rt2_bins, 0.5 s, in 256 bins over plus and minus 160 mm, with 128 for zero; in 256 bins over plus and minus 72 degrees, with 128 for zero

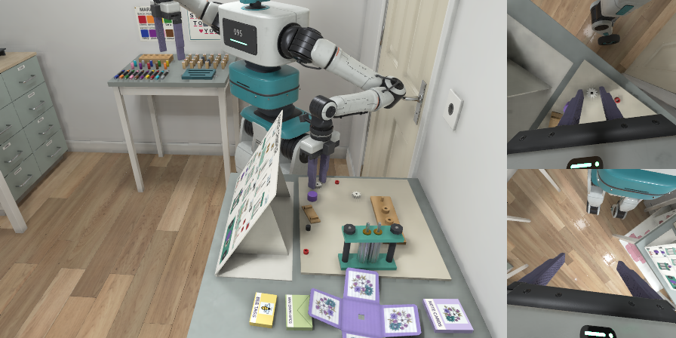R 354 -117 1167, 0 0 -100, 0 100 0, 128. L 167 437 828, 0 0 -100, -100 -4 0, 40. Base. Camera 925 1124 1539, -49 -68 -55, -80 61 -3

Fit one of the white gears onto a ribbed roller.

0 128 128 128 128 128 128 0 128 128 125 128 128 127 212 128 128 128
